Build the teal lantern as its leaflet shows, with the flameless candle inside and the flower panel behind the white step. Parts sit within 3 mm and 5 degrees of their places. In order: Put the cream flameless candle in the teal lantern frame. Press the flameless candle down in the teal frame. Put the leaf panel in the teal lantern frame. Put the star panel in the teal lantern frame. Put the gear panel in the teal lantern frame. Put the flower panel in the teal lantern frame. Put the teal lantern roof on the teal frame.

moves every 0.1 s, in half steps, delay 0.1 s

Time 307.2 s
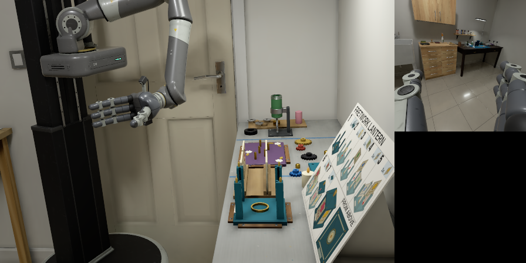C517 R432587595437507422422497563153t500408676i530590678m500590678r470590678e483491687

hold
Ri500503499r500503499
Ri500513494r500513494
Ri500520490r500520490
Ri500528483r500528483
Ri500522485r500522485
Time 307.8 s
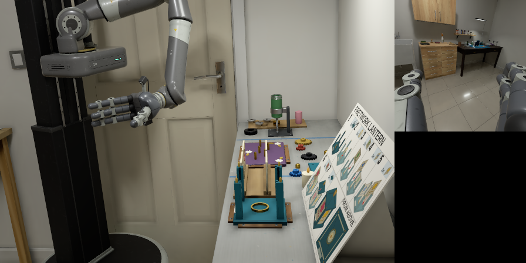C517 R432587595437507422422497563153t500408676i530605671m500590678r470605671e483491687

Ri500512491r500512491
Ri500506495r500506495
Ri500503497r500503497
hold
Ri500503498r500503498 B505500497
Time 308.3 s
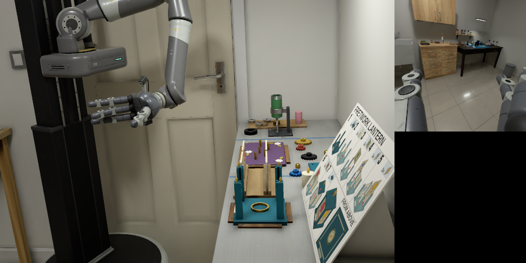C517 R432587595437507422422497563153t500407676i530622659m500590678r470622659e483491687

Ri500504496r500504496 B517500488
Ri500503497r500503497 B532499477
Ri500501499r500501499 B544499468
R501502496 B551498464
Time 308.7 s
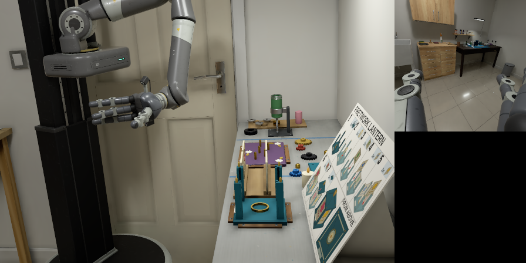C517 R435587587434507425425497566153t500407676i530625657m500590678r470625657e492491673

B552498463
B547499467
B537499475
R498498502 B522500484
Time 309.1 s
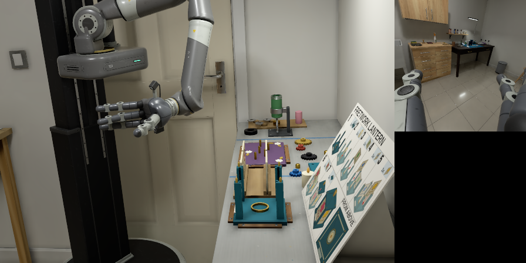C517 R441587570427507432432497573153t500407676i530625657m500590678r470625657e504491653

hold
hold
hold
hold
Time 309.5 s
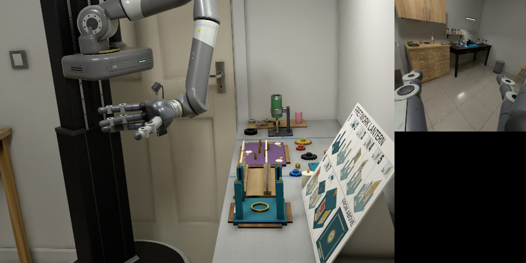C517 R442587566425507435434497575153t500407676i530625657m500590678r470625657e507491647

hold
R498504500
R498514500e500516500
R500528500e500528500
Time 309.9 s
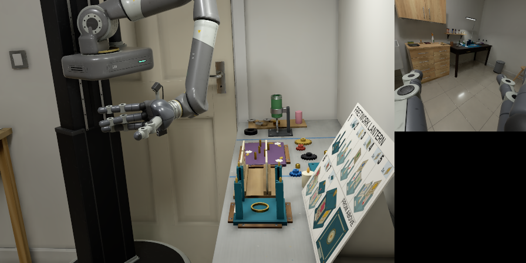C517 R442587566425507434434497575153t500407676i530625657m500590678r470625657e507492647

R500538500e500538500
R500548500e502548498
R500548500e502548498
R500540500e500540500
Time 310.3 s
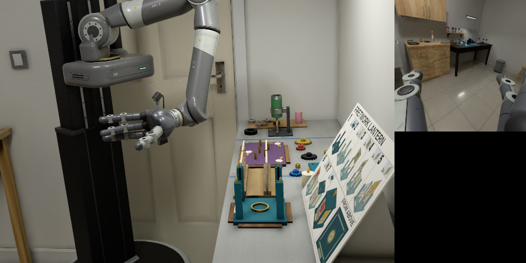C517 R442596566425507434434497575153t500407676i530625657m500590678r470625657e508500647

R500538500e500538500
R500536500e500536500
R500538500e500536500
R500540500e500540500
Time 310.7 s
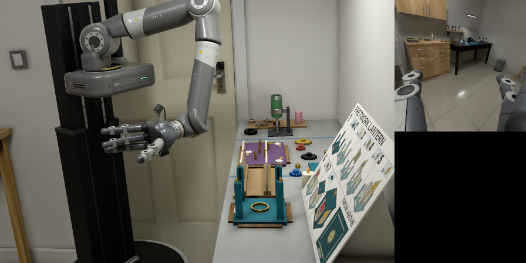C517 R442605566425507434434497575153t500407676i530625657m500590678r470625657e508509646

R500536500e500538500
R500532500e500532500
R498532500e500532500
R498532500e498532500
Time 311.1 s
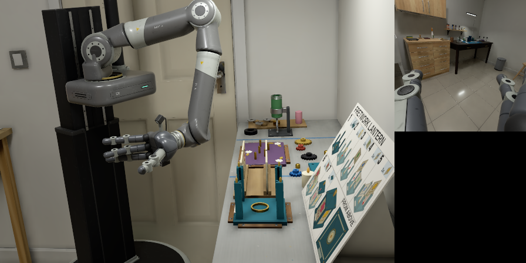C517 R442613566425507434434497575153t500407676i530625657m500590678r470625657e508517646

R500536500e498536500
R500542500e500542500
R500540500e500542500
R500534500e498534502
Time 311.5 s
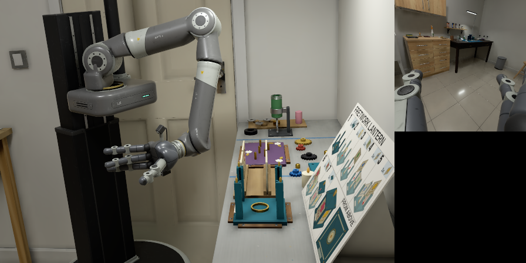C517 R442622566425507434434497575153t500407676i530625657m500590678r470625657e508526646

R500524500e496524503
R500512500e498512502
hold
hold
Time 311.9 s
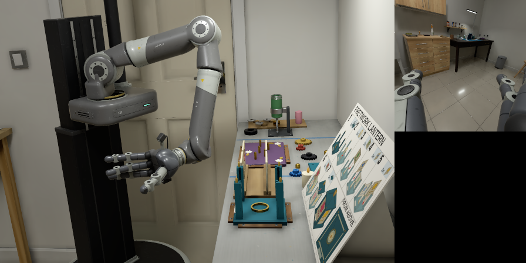C517 R442627566425507434434497575153t500407676i530625657m500590678r470625657e507531647

hold
hold
R500478500500502498500t500502500m500499500
R502452500499504496500t500510500m500490500
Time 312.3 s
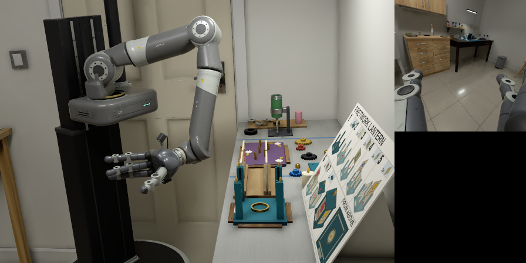C517 R442627566425507434434497575153t500407676i530625657m500590678r470625657e507531647

R506430499500510488500t500512500m500488500
R512414498500516480500t500511499m500489499
R520406496499520474500t500509499m500490499
R530408498498522472500t500507500m500489500
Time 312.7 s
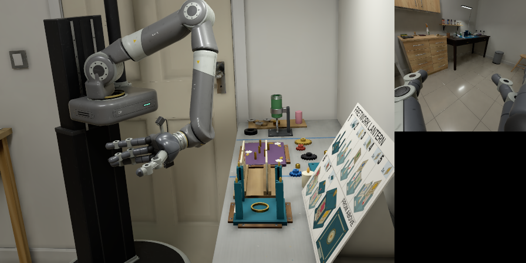C517 R444610566421516441441504581133t500420676i530625657m500577678r470625657e496505647

R549418498498522472500t500506500m500488500
R563430498498524472500t500506500m500488500
R577448499496524472500t500507500m500488500
R589468498497524474500t500508500m500488500
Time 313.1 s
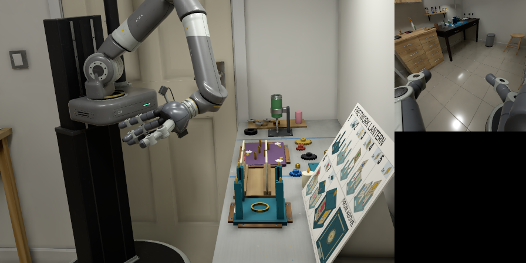C517 R456593566418535455458517589112t500428676i530625657m500562678r470625657e483488647

R596482499499524474500t500508499m500488500
R597488497498524472500t500509499m500488500
R595490497498522472500t500509500m500488500
R596492499498522472500t500509500m500488500
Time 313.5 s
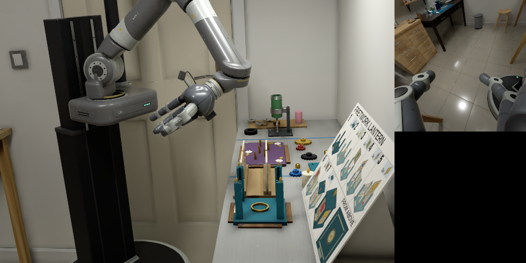C517 R477589566420552469480525595088t500437676i530625657m500548678r470625657e483489643

R596494499498522470500t500510500m500489500
R595494497500522469500t500510500m500495500
R595494497500522469500t500510500m500496500
R597496497500524469500t500512500
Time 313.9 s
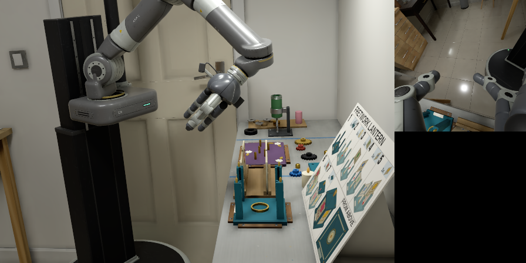C517 R495587566428567480499527596069t500446676i530625657m500538678r470625657e484492640

R595498497498524470500t500512500
R595498497498522470500t500501500m500498500
R593498498500522469500t500505499i500497502m500489498r500497502
R593498498500522469500t500503500i500501500m500499500r500501500
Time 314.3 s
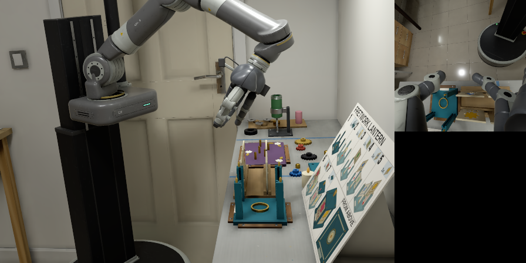C517 R519586566445583492525526593056t500456676i530625657m500535678r470625657e487499632

R595502497500522469500t500505500i500501499m500502500r500501499
R595502497498522470500t500501500m500504501
R593504498498522470500t500503500m500503500
R593508498500522469500
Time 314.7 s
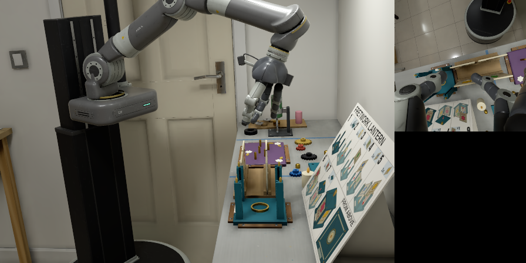C517 R541585565463593499545519587051t500460676i530624657m500534678r470624657e490507626

R591522496500522467500
R587538497500522467500
R577554497500524467500
R565570497498522470500e504508499
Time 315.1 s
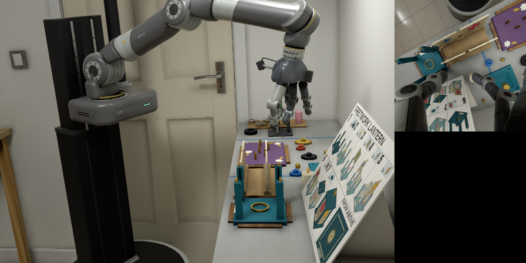C517 R558589565482598503561508579051t500462676i530625657m500535678r470625657e492513622

R551582498499518474500e507508503
R540584498498514480500
R528578496500508488500
R518570498
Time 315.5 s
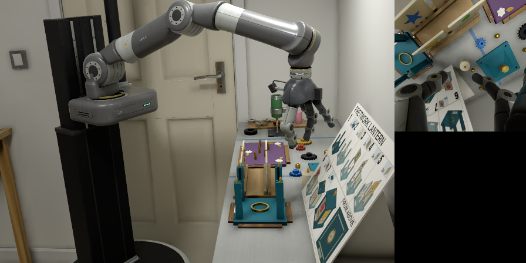C517 R571605564500600503572498569050t500462676i530625657m500535678r470625657e493517621

R512554498499500496500
R506538501
R502520502
R500508500
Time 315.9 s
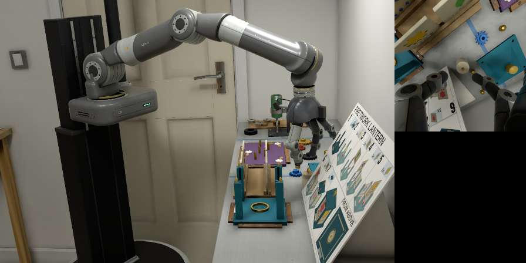C517 R574617564503600503573496569050t500462676i530625657m500535678r470625657e495523619

hold
hold
R505504503
R510510508
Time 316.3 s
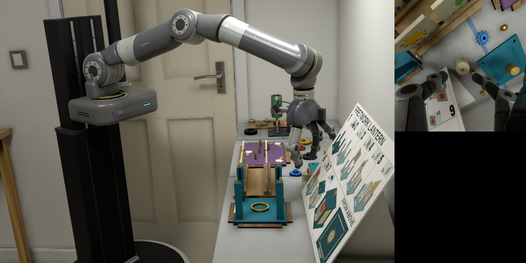C517 R574618564503600503573495569050t500462676i530625657m500535678r470625657e495523619

R512518510
R512526508
R505540503
R500548500t500504500m500496500
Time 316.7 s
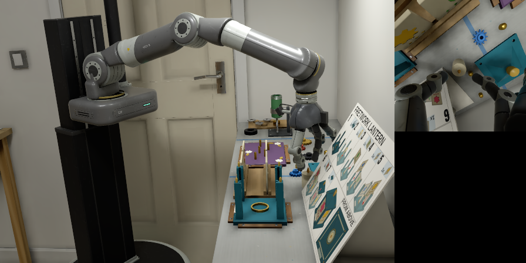C517 R576621566503600503572495569050t500462676i530625657m500535678r470625657e497527619

R500542500t500505500
R500528500m500496500
R500512500t500505500m500496500
Rt500505500m500496500
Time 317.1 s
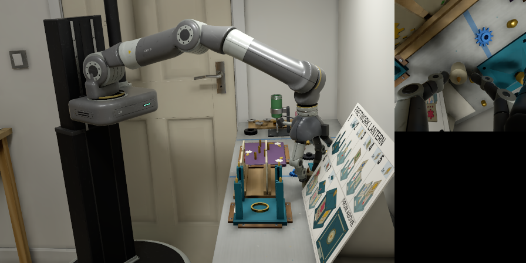C517 R576631566503600503573495569042t500466676i530625657m500531678r470625657e498531618

R500500500t500505500m500496500
Rt500505500m500496500
Rt500500501m500501500
Rt500507498i500497503m500488497r500497503
Rt500516494i500494505m500475491r500494505
